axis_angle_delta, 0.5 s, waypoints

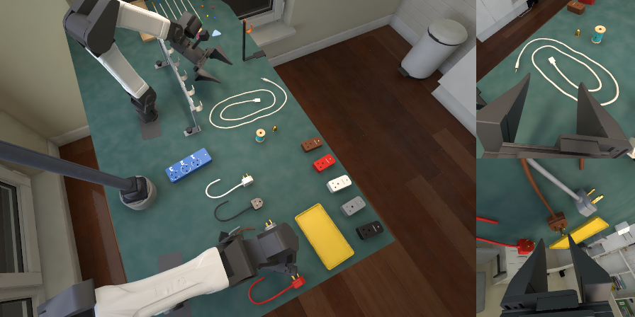R 350 -272 59, 58 -9 -81, 36 92 16, 37. L 364 321 118, 66 -53 -52, -72 -65 -25, 75. Camera 251 -291 754, 10 40 -91, 96 -27 -1

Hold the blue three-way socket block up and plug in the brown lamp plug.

right position: 0.8 1.0 -0.8; rotation: -0.85 -0.08 0.52 13.5
